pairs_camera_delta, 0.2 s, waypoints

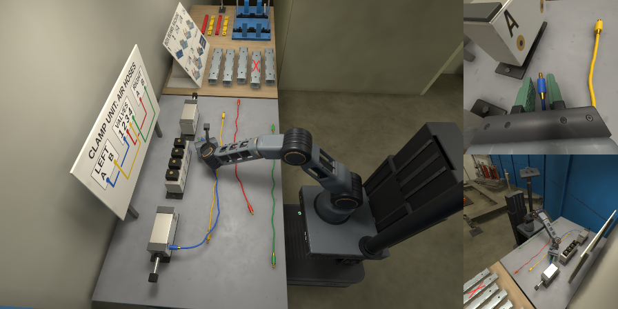R -131 -63 1140, -29 -41 86, 94 -29 18, 24. Base. Camera 924, -2 -57 -82

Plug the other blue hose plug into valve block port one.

position x=+0 y=+0 z=+0 rotation rx=-0.1 ry=+0.1 rz=+0.2 grip=-24 | base forward=+0 left=+0 turn_left=+0.0
